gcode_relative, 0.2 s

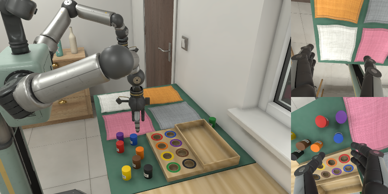R 490 -97 123, 0 0 -100, 27 96 0, 69, tips 0 -49 145, 23 38 146, 0 38 146, -23 38 146. L 520 356 227, 0 0 -100, 0 -100 0, 126, tips 0 76 145, 23 -74 147, 0 -74 147, -23 -74 147. Base. Camera 298 -966 721, 23 86 -46, 96 -27 -2

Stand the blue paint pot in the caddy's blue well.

T1 G91 G1 X-9.6 Y1.8 Z-6.2 A0.4 B0.0 C-2.2 S56.8
T1 M100 (thumb) 0.0 4.9 0.1
T1 M100 (index) 0.0 -3.1 0.0
T1 M100 (middle) 0.0 -3.1 0.0
T1 M100 (ring) 0.0 -3.1 0.0
